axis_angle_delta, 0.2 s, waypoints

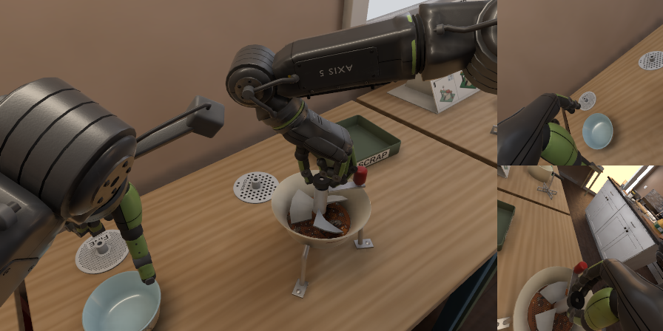R 480 -144 197, 1 0 -100, -60 -80 -1, 23, tips 16 27 125, 24 64 126, 6 65 126, -10 40 66, -21 39 59. L 470 174 281, 0 0 -100, -100 0 0, 96, tips 15 12 123, 23 -106 124, 6 -106 125, -10 -40 66, -21 -39 60. Base. Camera 161 184 590, 67 -39 -62, -55 -83 -7

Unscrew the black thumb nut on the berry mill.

right position: 0.1 0.1 0.0; rotation: 0.00 0.00 1.00 20.9; gripper: 0.6; thumb: 0.0 1.9 -0.6; index: -0.2 -1.1 -0.4; middle: 0.0 -0.9 -0.3; ring: 0.0 0.0 -0.2; little: 0.1 0.0 -0.2
left position: 0.1 0.0 0.0; thumb: 0.0 0.0 0.0; index: 0.0 0.0 0.0; middle: 0.0 0.0 0.0; ring: 0.0 0.0 0.0; little: 0.0 0.0 0.0
base: 0.0 0.0 0.0
